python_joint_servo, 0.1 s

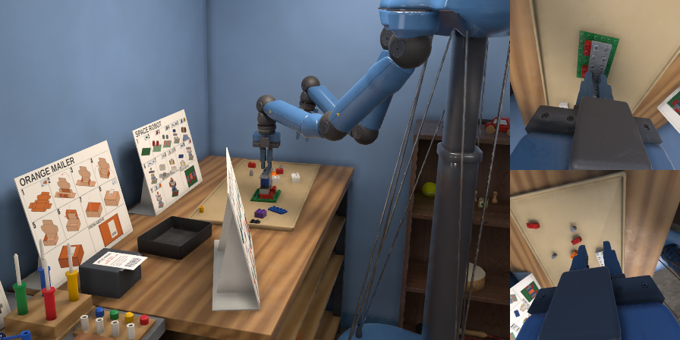R joints 40 12 112 0 -114 53, 414 -491 166, 13 -10 -99, -99 3 -13, 30. L joints -40 39 62 0 -101 128, 521 -157 131, 0 0 -100, 100 -4 0, 13. Torso joints 745. Base. Camera 251 1839 706, 15 -95 -28, -99 -16 0
right.servo_j([0.691, 0.207, 1.950, 0.002, -1.992, 0.921])
right.gripper.move(0.030)
left.servo_j([-0.701, 0.684, 1.076, 0.001, -1.761, 2.234])
left.gripper.move(0.013)
torso.move(0.745)
base.move(0.000, 0.000, 0.000)

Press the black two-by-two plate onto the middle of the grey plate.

right.servo_j([0.688, 0.206, 1.951, 0.001, -1.992, 0.923])
left.servo_j([-0.643, 0.601, 1.240, 0.002, -1.843, 2.170])
left.gripper.move(0.039)
